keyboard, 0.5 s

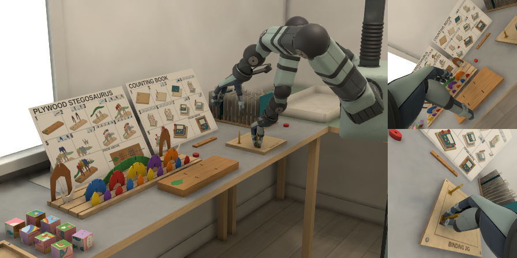R 253 664 1953, 0 100 -5, -53 4 85, 2, tips 12 30 105, 20 44 106, 5 45 105, -8 34 53. L 119 428 1654, -1 100 0, 76 1 -65, 81, tips 13 10 103, 18 -89 104, 3 -89 105, -11 -90 102. Base. Camera 694, 0 30 96, 100 0 0

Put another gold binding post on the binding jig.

R> d2 f1 s5 i2 x2 L> w1
